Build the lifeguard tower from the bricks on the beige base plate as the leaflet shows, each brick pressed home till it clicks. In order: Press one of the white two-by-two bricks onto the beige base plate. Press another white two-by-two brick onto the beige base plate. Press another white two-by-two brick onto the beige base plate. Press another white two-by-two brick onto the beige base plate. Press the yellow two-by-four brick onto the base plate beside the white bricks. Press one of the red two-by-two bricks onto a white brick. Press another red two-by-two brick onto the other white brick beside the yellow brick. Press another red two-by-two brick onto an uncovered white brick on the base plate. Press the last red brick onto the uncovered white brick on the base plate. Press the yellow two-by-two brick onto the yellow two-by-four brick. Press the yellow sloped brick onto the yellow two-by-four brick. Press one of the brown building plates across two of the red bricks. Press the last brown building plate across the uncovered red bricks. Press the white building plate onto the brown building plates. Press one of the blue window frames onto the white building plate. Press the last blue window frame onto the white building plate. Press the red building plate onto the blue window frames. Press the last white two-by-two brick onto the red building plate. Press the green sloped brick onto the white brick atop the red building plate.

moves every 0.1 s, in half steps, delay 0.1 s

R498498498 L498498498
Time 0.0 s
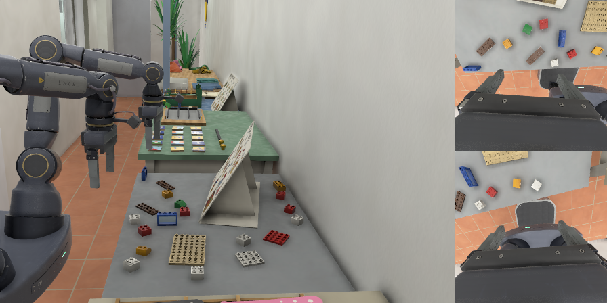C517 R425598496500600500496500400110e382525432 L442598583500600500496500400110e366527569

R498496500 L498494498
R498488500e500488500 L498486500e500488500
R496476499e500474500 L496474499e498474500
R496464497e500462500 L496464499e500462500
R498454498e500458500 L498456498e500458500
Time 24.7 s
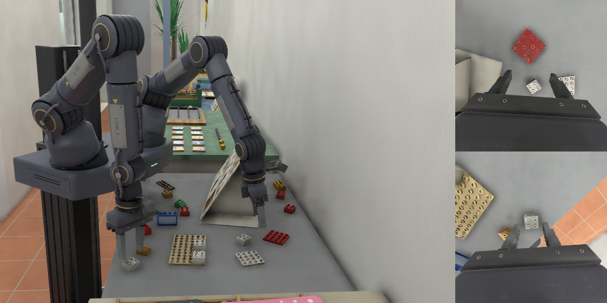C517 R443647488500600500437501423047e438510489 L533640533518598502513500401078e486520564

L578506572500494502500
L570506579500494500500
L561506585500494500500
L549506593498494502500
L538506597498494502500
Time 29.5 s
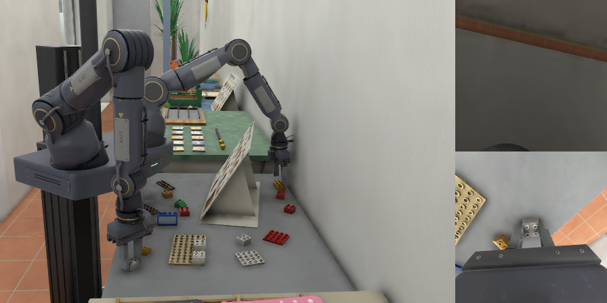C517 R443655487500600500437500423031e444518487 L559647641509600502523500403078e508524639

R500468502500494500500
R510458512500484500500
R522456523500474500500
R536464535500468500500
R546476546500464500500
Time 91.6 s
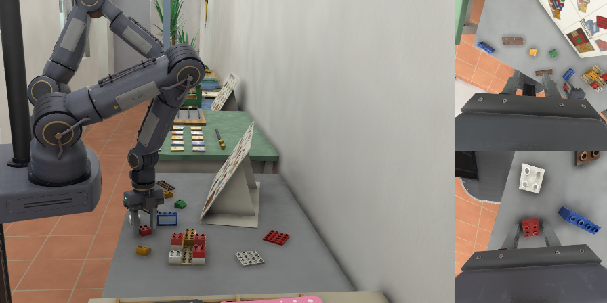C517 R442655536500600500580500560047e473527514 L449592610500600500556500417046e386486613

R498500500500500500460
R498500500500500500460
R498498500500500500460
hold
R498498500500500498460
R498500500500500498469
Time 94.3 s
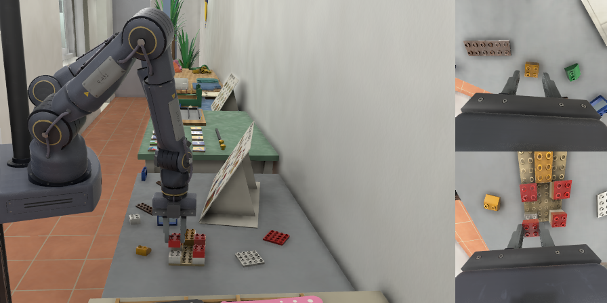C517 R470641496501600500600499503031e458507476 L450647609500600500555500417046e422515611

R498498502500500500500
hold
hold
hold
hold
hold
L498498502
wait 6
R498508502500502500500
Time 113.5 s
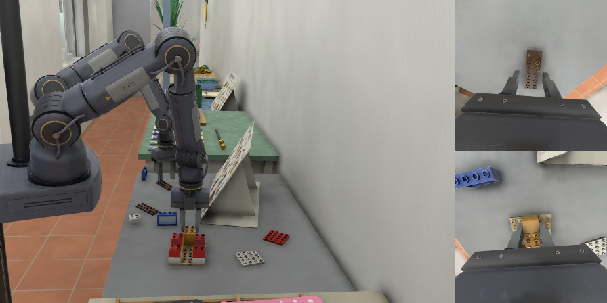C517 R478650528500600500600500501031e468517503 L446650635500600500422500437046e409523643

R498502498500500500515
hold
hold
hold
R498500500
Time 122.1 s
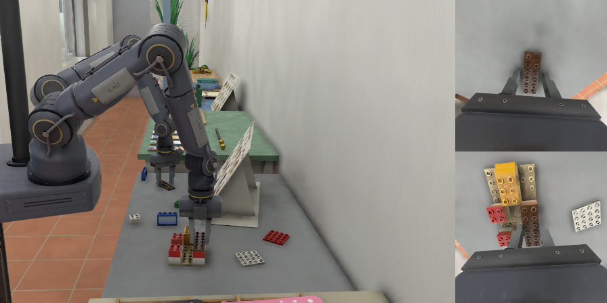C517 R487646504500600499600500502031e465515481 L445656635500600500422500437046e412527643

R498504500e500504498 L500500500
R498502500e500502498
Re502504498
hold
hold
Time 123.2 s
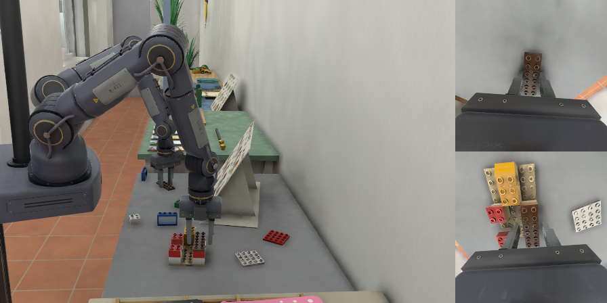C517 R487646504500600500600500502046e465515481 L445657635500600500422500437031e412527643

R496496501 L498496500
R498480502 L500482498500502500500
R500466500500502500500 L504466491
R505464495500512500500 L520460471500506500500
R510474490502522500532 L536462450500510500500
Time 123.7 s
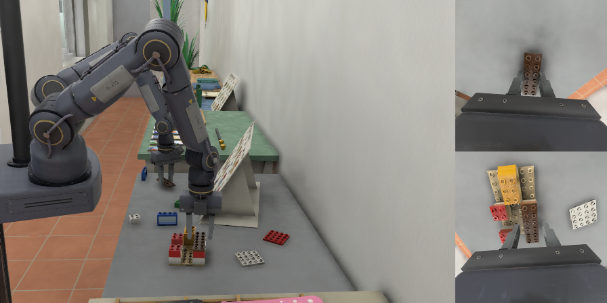C517 R487641504500600500600500500046e463513480 L446652633500600500422500438030e410524643

R519482485502530500500 L545468427500514500500
R524486480500536500500 L545474413500514500500
R526488481500538500500 L537482403500514500500
R526490481500538500500 L527486399500516500500
R526492481500536500500 L522488398500516498500
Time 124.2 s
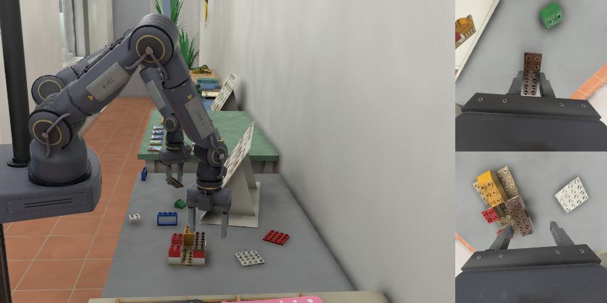C517 R493637500500600500595500470078e460510477 L457645612500600500414500448030e417521631

R527492479498538500500 L518488396500514500500
R526492481500538500500 L516490397500514500500
R528492483500536498500 L514492395498514500500
R528494481500536498500 L512492396498514500500
R526494481500536500500 L511492398500516500500e523512443
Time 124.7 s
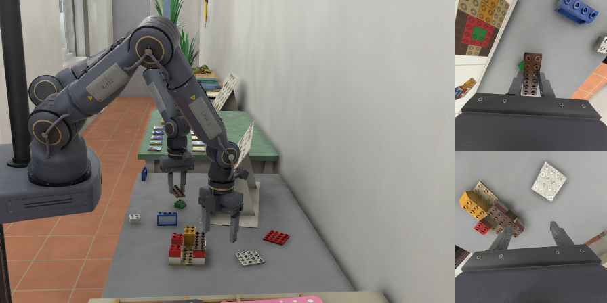C517 R501635495500600500579500439078e461511476 L462642583500600500408500461030e425520614

R526494481500536500500 L512492396500516500500e522514441
R528494481500538500500 L510492396500514498500e520516439
R528496481500538500500 L510492396498514498500e518518436
R526496481500536500500 L510492396498514500500
R523498484498532500500 L509494398500514500500
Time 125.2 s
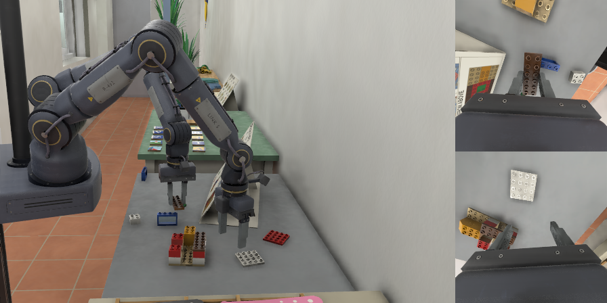C517 R508635490500600500556501417078e462513476 L465641558500600500404500472030e430524597

R519500485498528500500 L508494396500516500500
R514502490500522498500 L508494396498516500500
R507504493500516498500 L510494394498514498500
L510496396500514498500
R500500502500502500500 L509498398500514500500
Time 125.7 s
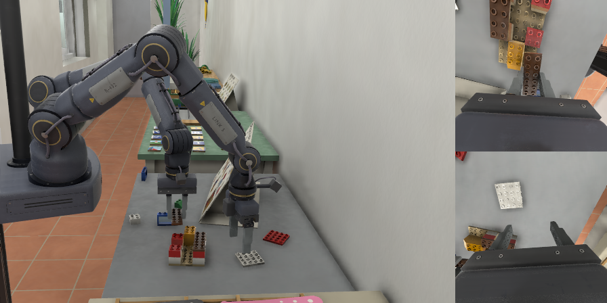C517 R513636486500600500534500406078e464515477 L468639527500600500401500487030e433531579

L508500408498514500500
R498498502 L505504423498512498500
L503506443500508498500
L502506466500504500500
L501504482
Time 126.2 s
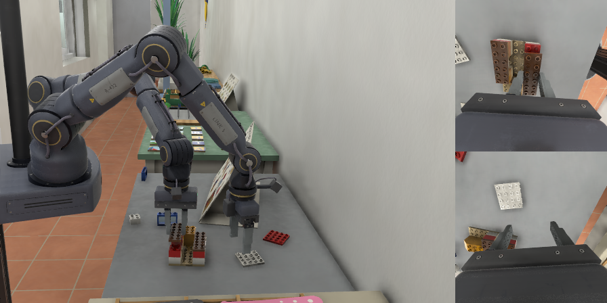C517 R513636486500600500534500406078e464516477 L470641506500600500400500497030e432541562

L500502492498502500500
L497500495
hold
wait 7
R497496504 L497498504
hold
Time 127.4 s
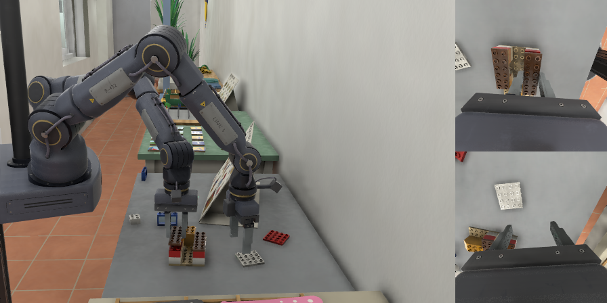C517 R513636486500600500534500406078e464516477 L471641504500600499400500499030e432543560

hold
L498498502502500500500
hold
hold
hold
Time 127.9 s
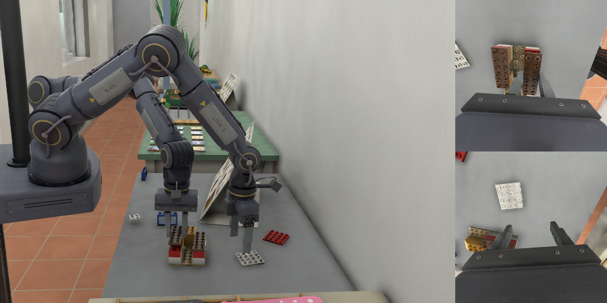C517 R513636486500600500534500406078e464515477 L471641504500600500400500499030e432543560

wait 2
L498508500
L498516500
L498514500
L498510500
L498510502
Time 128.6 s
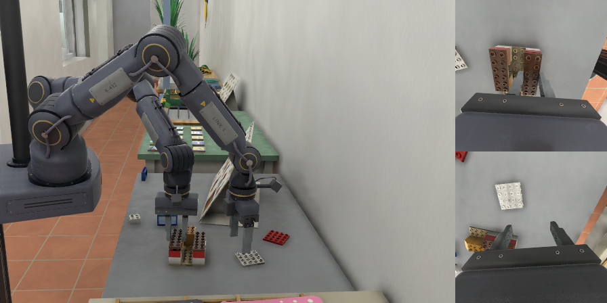C517 R513636486500600500534500406078e464516477 L471644504500600500400500499030e432545559

L498512502
L498516502
L498524502
L498526502
hold
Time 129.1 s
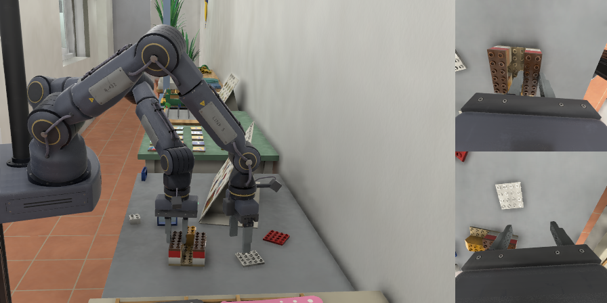C517 R513635487500600500534500406078e464516477 L471645504500600500400500499031e432546558

L498512502
L498504502
hold
hold
L495502503
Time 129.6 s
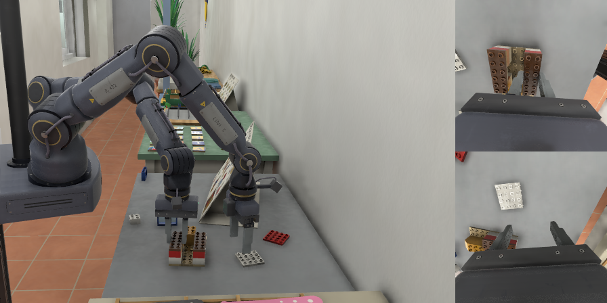C517 R513636486500600500534500406078e464516477 L471645504500600500400500499030e432546558

hold
hold
L498502502500500500515
hold
hold
hold
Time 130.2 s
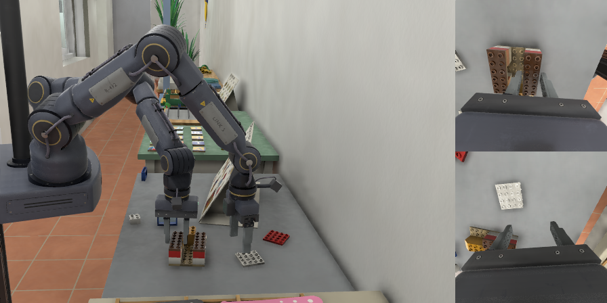C517 R513636486500600500534500406078e464516477 L471646504500600500400500499044e432546558

R497498504 L498496502
R505502515 L496480501
R512508531 L495466507500498500500
R523518551 L488464532500490500500
R527528562 L478476563500480500532e504448554
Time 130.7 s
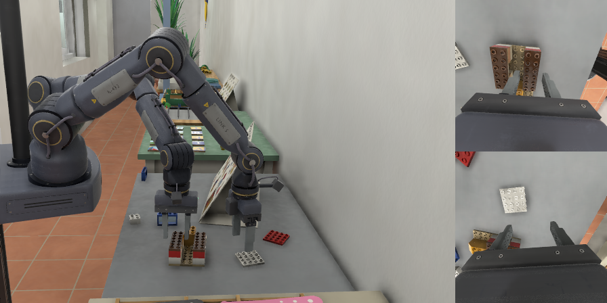C517 R515637491500600500534500406078e466517479 L470641505500600500400500497045e432544559

R527540560 L471484586498474500500e503442568
R523548549 L465490597500470500500e499442571
R513542529 L462494601500468500500
R504530511 L464496601500470500500
R498518502 L464496601502470500500
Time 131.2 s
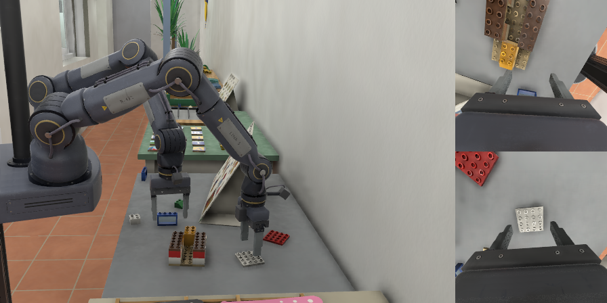C517 R522647503500600500534500406078e473527488 L463639526500600500403500474077e431528576

R498508502 L464498601502470500500
R498502502 L464498603500470500500
L464498601500470500500
L464498603500468502500
R498498500 L464498601500468502500
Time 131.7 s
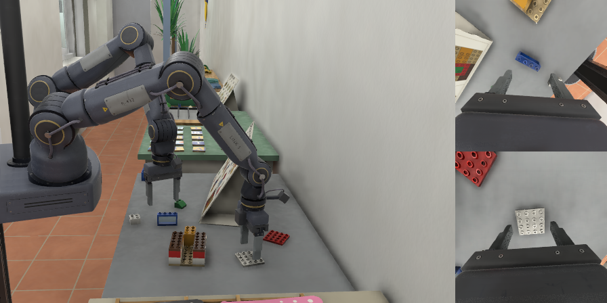C517 R522650503500600500534500406078e474530489 L453638556500600500416500446077e426516591

L464500603500468500500
L465500599502470500500
L464500601502470500500
L464500603500470500500
L464500603500470500500
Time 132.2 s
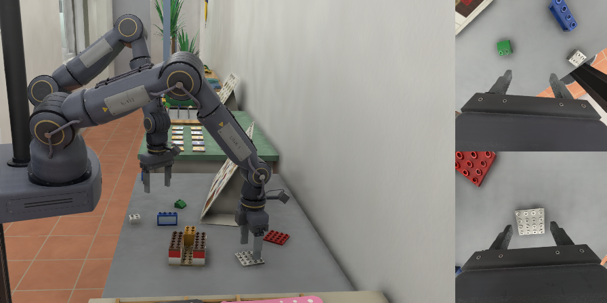C517 R522650503500600500534500406078e474530488 L445638584500600500435500424077e420509604

L464500601500470500500
L464500601500468500500
L464500601500468500500
L464500601500470500500
L464502603502470500500
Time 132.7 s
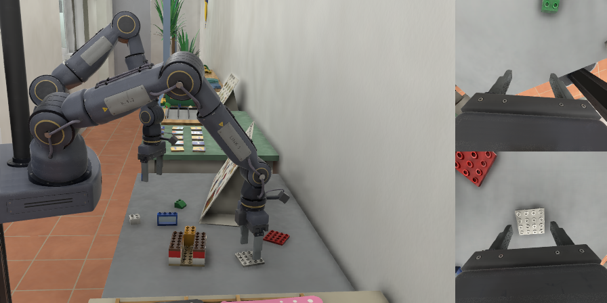C517 R522650503500600500534500406078e474530488 L436639611500600499460500408077e412506620

L464502601502470500500
L464502601500468500500
L464504601500468500500
L467506598500470500500
L468506592502472500500
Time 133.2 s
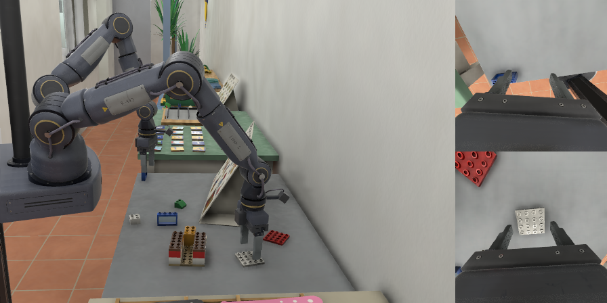C517 R522650503500600500534500406078e474530488 L426640638500600500488500401077e400507637

L473506578502476500500
L479508557500482500500
L487510538500488500500
L492508519
hold
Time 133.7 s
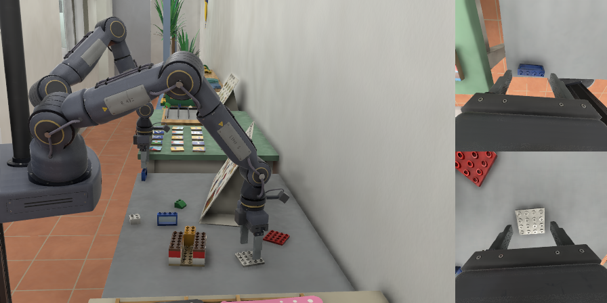C517 R522650503500600500534500406078e474530488 L421642655500600500506500400077e391511647

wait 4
L500498498
R500500498
hold
R498498500
hold
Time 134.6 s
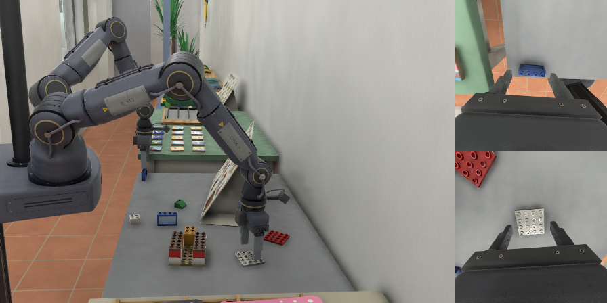C517 R522650503500600500534500406078e475530488 L421642655500600500506500400077e392511648

R498500500
R498510500
R498520500
R498524500
R498524500
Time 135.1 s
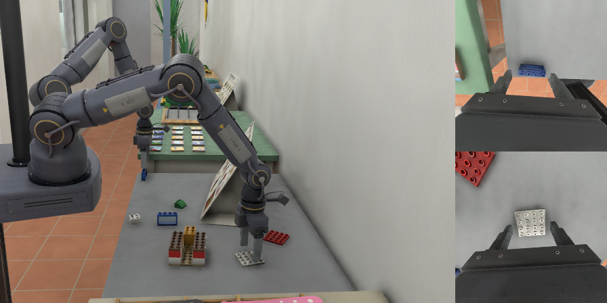C517 R522652503500600500534500406078e475532489 L421642655500600500506500400077e392511648

R498516500
R500508500
hold
R498500500
R498500500500500500460
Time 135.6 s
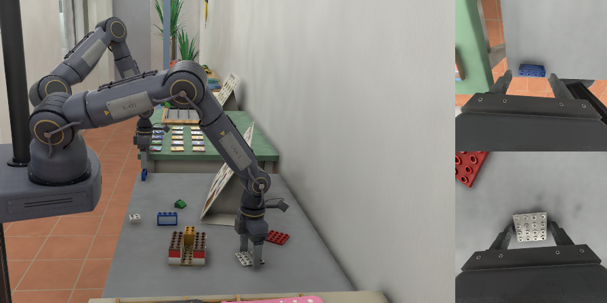C517 R522657503500600500534500406078e476535489 L421642655500600500506500400077e392511648

R498500500500500500460
R498498500500500500460
hold
R498498502500500500460
R498498502500500500460
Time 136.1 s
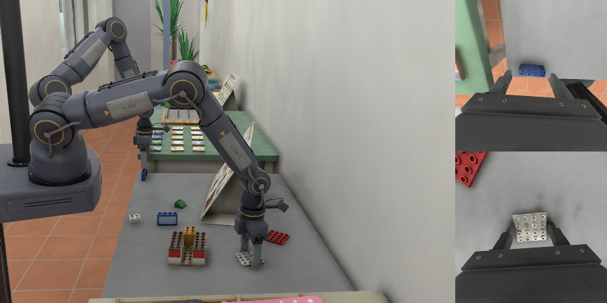C517 R522657503500600500534500406063e476535489 L421642655500600500506500400077e392511648

R498496500500500500490
R498482498500502500490
R496464499500502500490
R489444502500506500500
R475432501500512500500e473442493
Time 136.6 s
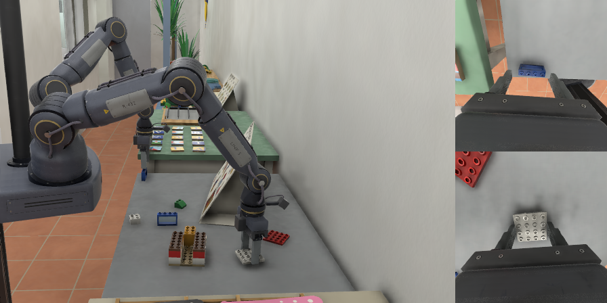C517 R522653503500600500533500406063e475532489 L421642655500600500506500400077e392511648

R453434503500516500500
R429444507500516500500
R415462510500516500500
R404478510500518500500
R402492510500518502500
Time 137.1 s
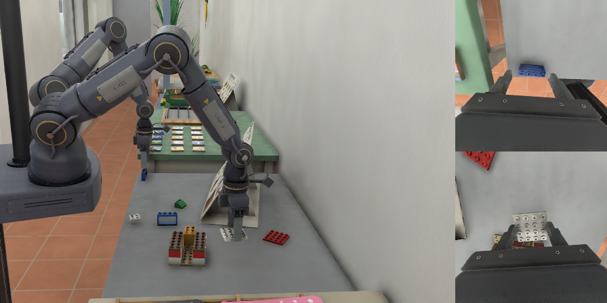C517 R507638505501600500520500402063e466514489 L421642655500600500506500400077e392511647

R404500510500518502500
R411504509502516500500
R423506508502512500500
R446510504500510500500
R469510502
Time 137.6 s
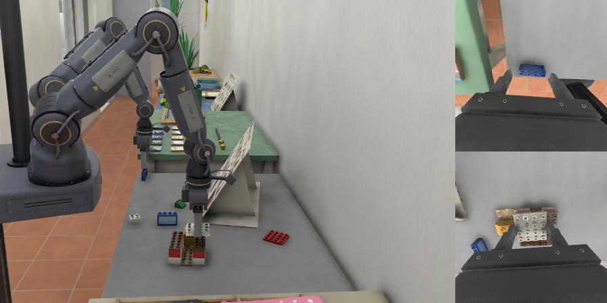C517 R483638508500600500505500400063e460505495 L421642655500600500506500400077e392511647

R482508501500504502500
R490506500
hold
hold
R498498498
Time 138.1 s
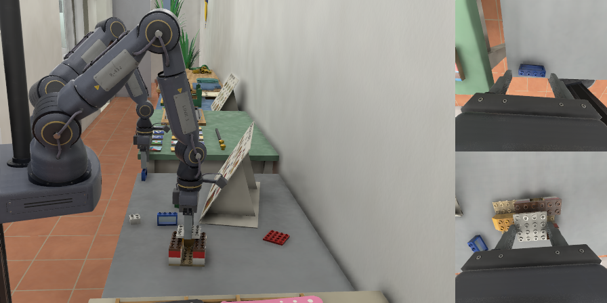C517 R479640508500600500501500400063e460506498 L421642655500600500506500400077e392511647

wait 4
R498504500
R498510500
R500512498
R500510498500500498500
R498510500
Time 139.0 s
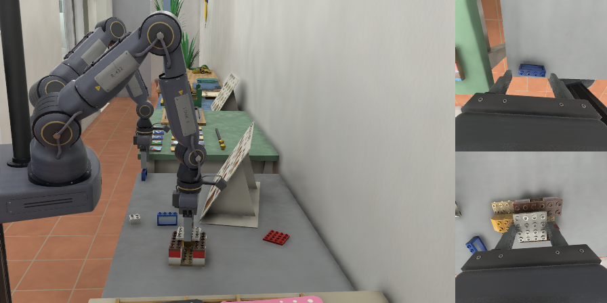C517 R479642508500600500501500400063e461507499 L421642655500600500506500400077e392511647

R496512499
R498516500
R498522500
R498524500 L500500498
hold
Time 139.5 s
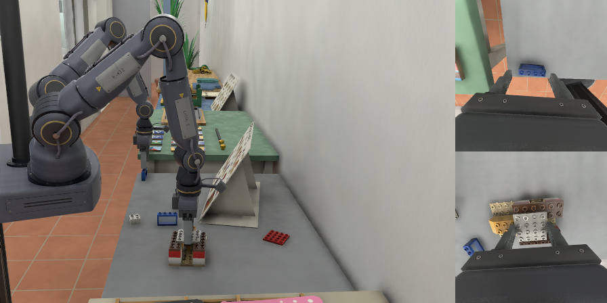C517 R479644508501600500501500400063e463509500 L421642655500600500506500400077e392511648

R498512500
R498504500
R498502500
hold
hold
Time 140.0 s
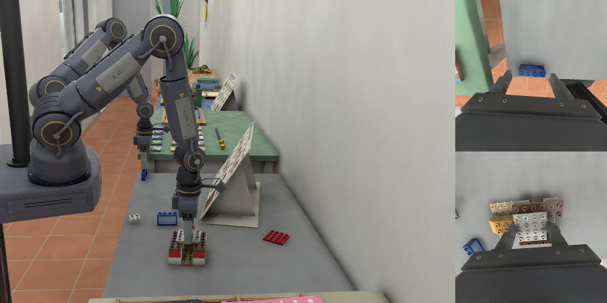C517 R479644508501600500501500400063e462509500 L421642655500600500506500400077e392511648

hold
R498502500500500502515
hold
hold
hold
R498496500
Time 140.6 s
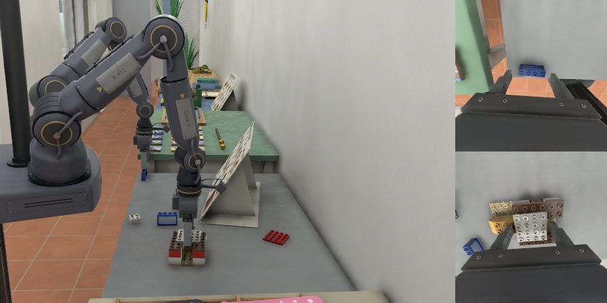C517 R479644508500600500501500400077e463509500 L421642655500600500506500400077e392511647

R498482500
R495468503
R487466524500498498500
R476472548500496500460
R466484569500496500460
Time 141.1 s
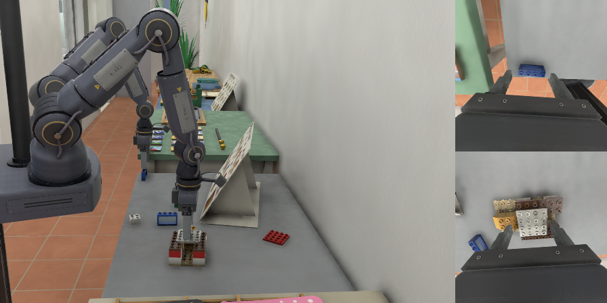C517 R478639510500600500502500400078e459505500 L421642655500600500506500400077e392511647

R460496580500496500460
R457502585500494500500
R457504585502492500461
R459504584502494500500
R459506586500494500500
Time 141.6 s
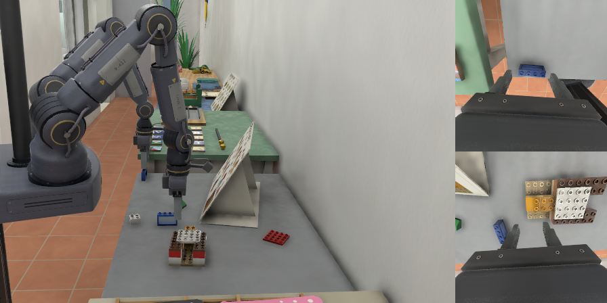C517 R468638531500600500507500400041e454503519 L421642655500600500506500400077e392511647

R463510578500494500500
R467514565
R477516545502498500500
R484516530502498500500
R491510513
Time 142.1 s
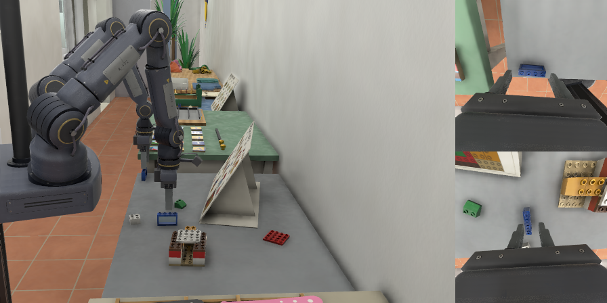C517 R459641550500600500511500401030e448506536 L421642655500600500506500400077e392511647

hold
hold
hold
hold
hold
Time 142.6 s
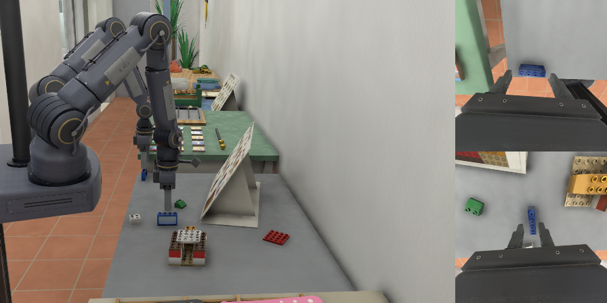C517 R458642552500600500511500401030e448507538 L421642655500600500506500400077e392511647

R501498496
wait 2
R498500498
hold
R498502498
R496520497
R497538495
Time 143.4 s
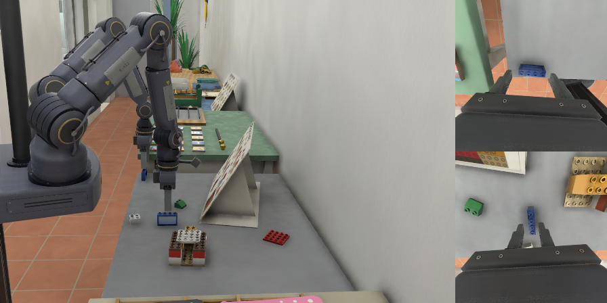C517 R458642552500600500511500401030e448507538 L421642655500600500506500400077e392511647

R499544496
R498542498
R498530498
R498518498
R498508498
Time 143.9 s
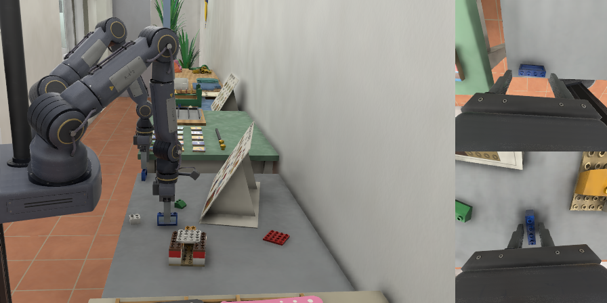C517 R458653551500600500511500401030e452516543 L421642655500600500506500400077e392511647

hold
R500500500
R500500500500500500470
hold
hold
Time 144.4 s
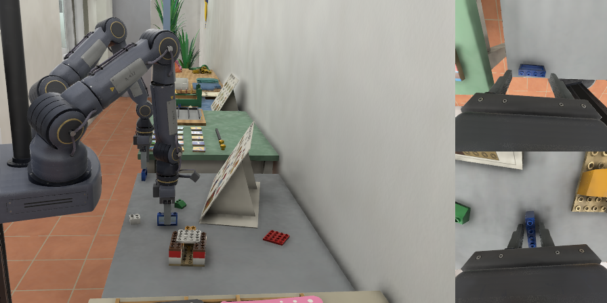C517 R458654552500600500511500401030e453517544 L421642655500600500506500400077e392511647

hold
hold
hold
R498496498
R498484498500498500500
R499470496500494500500
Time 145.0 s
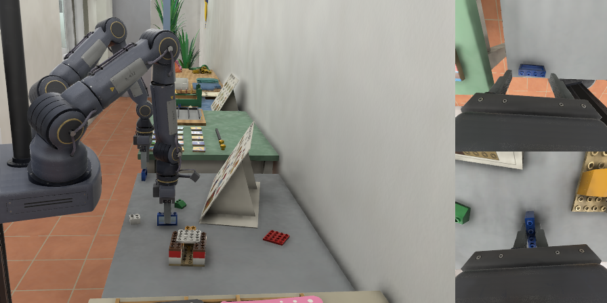C517 R458654552500600500511500401015e453517544 L421642655500600500506500400077e392511647

R501460494500484500500
R503454493500474498500
R507452485500466500500
R510452478500464500500e503464440
R516456468500462500500
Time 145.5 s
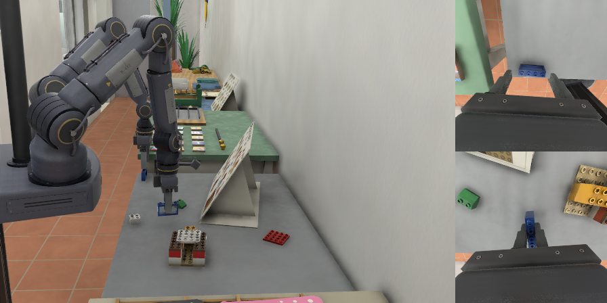C517 R459643550500600500529500404015e450508536 L421642655500600500506500400077e392511647

R521462463500462500500
R524472458500462500500
R525478454498462500500
R527484452498462500500
R528488450500460500500
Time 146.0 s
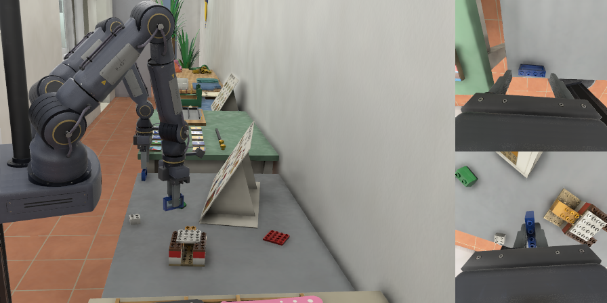C517 R465634540500600500561500421015e452501518 L421642655500600500506500400077e392511648

R530494451500462500500
R530496451500462500500
R528498448500462500500
R528500448500462500500
R530500449500460500500
